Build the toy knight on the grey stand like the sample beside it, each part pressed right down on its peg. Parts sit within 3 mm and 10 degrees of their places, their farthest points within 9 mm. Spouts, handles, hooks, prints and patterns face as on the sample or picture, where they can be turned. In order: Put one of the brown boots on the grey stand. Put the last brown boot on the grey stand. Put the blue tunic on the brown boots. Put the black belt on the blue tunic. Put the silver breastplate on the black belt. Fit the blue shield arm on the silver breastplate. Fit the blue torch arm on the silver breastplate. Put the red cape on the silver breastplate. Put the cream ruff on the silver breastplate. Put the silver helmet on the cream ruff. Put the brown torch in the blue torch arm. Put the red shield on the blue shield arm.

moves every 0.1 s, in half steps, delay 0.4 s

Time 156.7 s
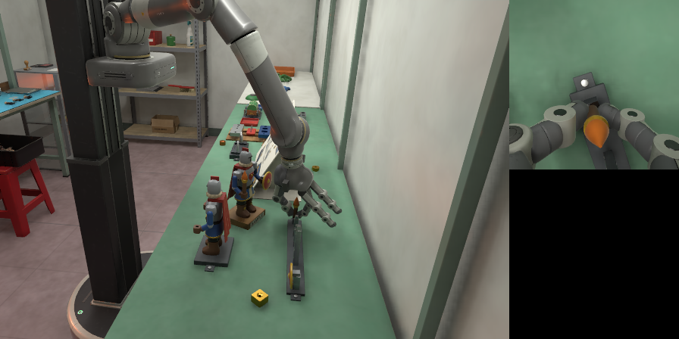C524 R535643496515598516590494457005t500485674i530619662m500513677r470618663e471495504

Ri500492505r500492505
R500498500r500493504
R500492500i500493504r500493504
R500482500
R500468500i500495503r500495503
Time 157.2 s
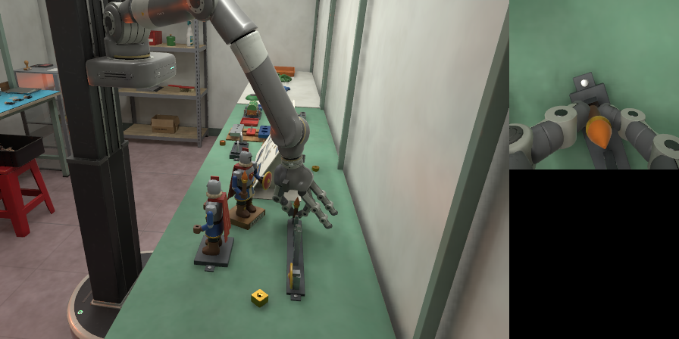C524 R535643496515598516590494457004t500485674i530607670m500513677r470607670e471495504

R500456500
R496436498500502500500i500497501r500497501
R492418498500506500500
R482402495500512500500
R470396491501520502500i500497501m500450463r500497501
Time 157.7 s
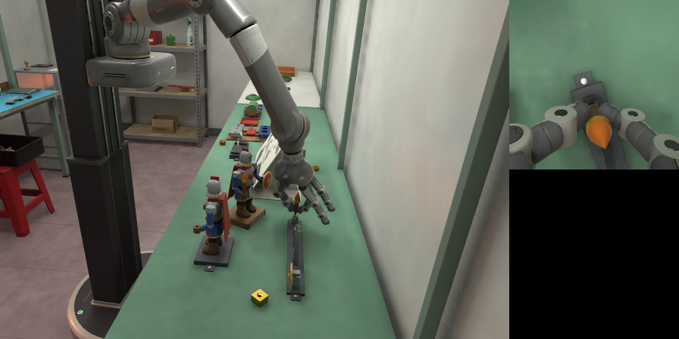C524 R535634496515598516590493456004t500485674i530600674m500513677r470599675e469489505

R458398488501528502500
R448406484500534500500
R442414482500538500500
R438422480501542502500
R432432478501546502500
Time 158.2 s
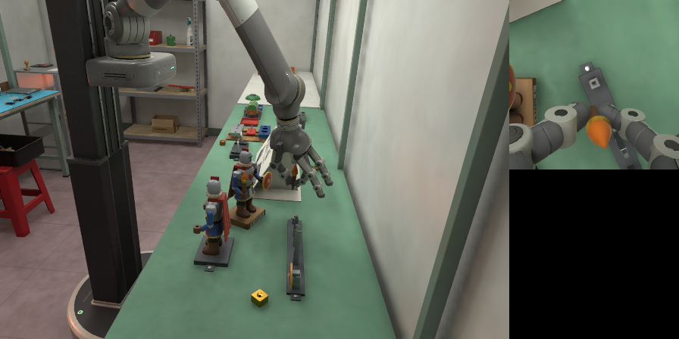C524 R529610494518598513582493443004t500485674i530596676m500513677r470596676e460465509

R429440478500548500500
R427450477500550500500
R424462477500552500500
R423478475498552501500
R423492475499554503500
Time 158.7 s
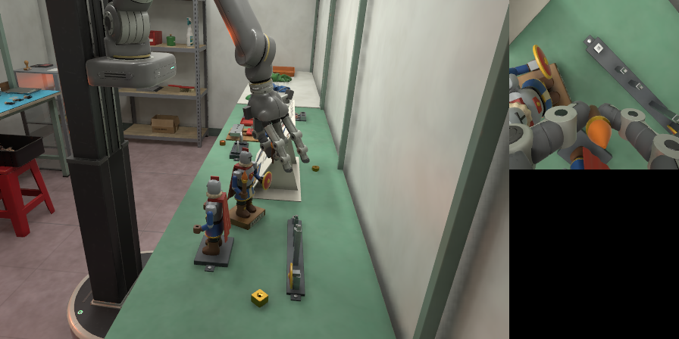C524 R509587488523597503547492412004t500485674i530595676m500513677r470595676e444443519

R423508475499554503500
R424522474498552501500
R425538476498550501500
R428554476498550501500
R440572480498542501500
